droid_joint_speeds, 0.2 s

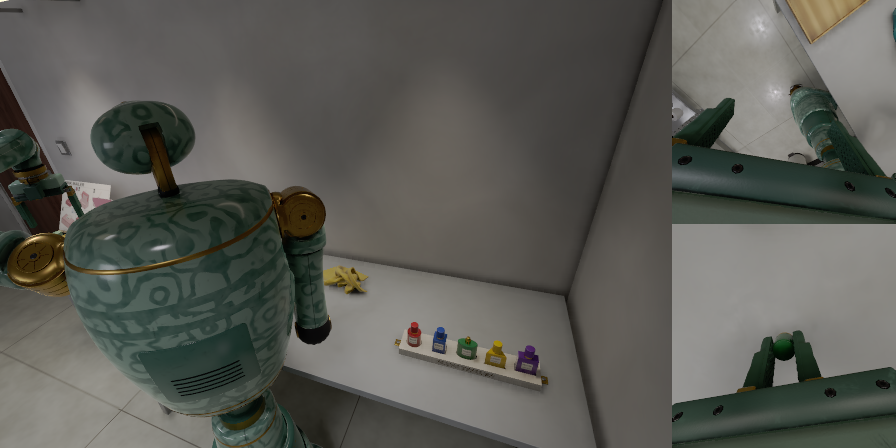R joints -10 -3 1 114 27 -113 77, 319 -262 75, 16 -12 -98, -68 -73 -2, 22. L joints 130 63 -112 94 152 -125 74, 430 391 504, 0 0 -100, 0 -100 0, 110. Torso joints 477. Base. Camera -648 -137 899, 84 -23 -49, -31 -95 -8

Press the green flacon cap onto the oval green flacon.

[-0.53, 0.11, 0.54, 0.63, 0.40, -0.17, 0.08, 1.00, 0.00, 0.00, 0.00, -0.01, 0.00, 0.00, -0.01, 0.00, -0.001, 0.000, 0.000, 0.00]
